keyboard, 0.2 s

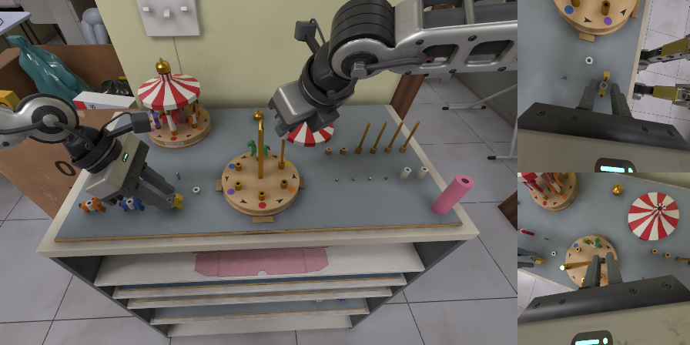R 50 285 366, -27 87 42, 84 0 54, 13. L -175 382 283, 50 87 2, 4 0 -100, 26. Base. Head -2 48. Camera 431, 0 74 67, 100 0 0

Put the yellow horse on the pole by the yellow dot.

R> f22 x12 L> f8 w1
